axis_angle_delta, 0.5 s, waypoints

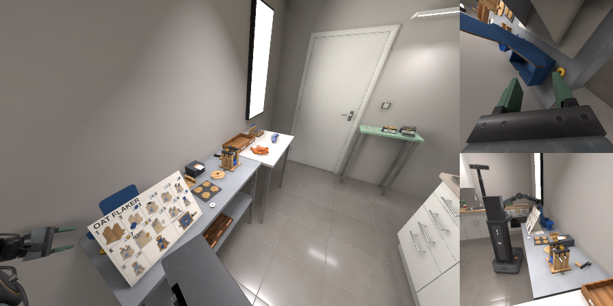R 134 -586 186, -81 -12 -58, 31 74 -60, 54. Base. Head -130 29. Camera -118 97 772, -56 -67 -49, -77 64 0

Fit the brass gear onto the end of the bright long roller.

position: -0.7 0.3 -10.5; rotation: 0.62 0.37 0.69 46.0
base: 0.0 0.0 0.0
